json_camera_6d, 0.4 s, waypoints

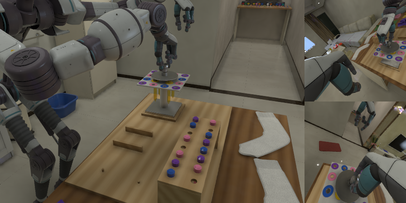R 57 -159 1041, -1 89 46, 67 -33 66, 15, tips 20 32 153, 24 80 155, 9 55 87. L 163 -389 1254, 1 89 45, -63 -34 70, 17, tips 22 -32 153, 23 -85 155, 9 -54 93. Base. Camera 571, -1 -89 -45
{"right": {"position": [0.057, -0.159, 1.041], "rotation": [-0.740, -0.312, 0.595, 0.672, -0.332, 0.662], "gripper": 0.015, "thumb": [0.020, 0.032, 0.153], "index": [0.024, 0.080, 0.155], "middle": [0.009, 0.055, 0.087]}, "left": {"position": [0.163, -0.389, 1.254], "rotation": [-0.776, 0.294, -0.558, -0.630, -0.344, 0.696], "gripper": 0.017, "thumb": [0.022, -0.032, 0.153], "index": [0.023, -0.085, 0.155], "middle": [0.009, -0.054, 0.093]}, "base": [0.000, 0.000, 0.000]}

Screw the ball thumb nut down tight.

{"right": {"position": [0.057, -0.160, 1.040], "rotation": [-0.740, -0.312, 0.596, 0.673, -0.331, 0.662], "gripper": 0.011, "thumb": [0.003, 0.037, 0.153], "index": [0.041, 0.076, 0.155], "middle": [0.009, 0.055, 0.087]}, "left": {"position": [0.163, -0.389, 1.254], "rotation": [-0.777, 0.300, -0.553, -0.629, -0.345, 0.697], "gripper": 0.017, "thumb": [0.022, -0.032, 0.153], "index": [0.023, -0.085, 0.155], "middle": [0.009, -0.054, 0.093]}, "base": [0.001, 0.000, 0.000]}
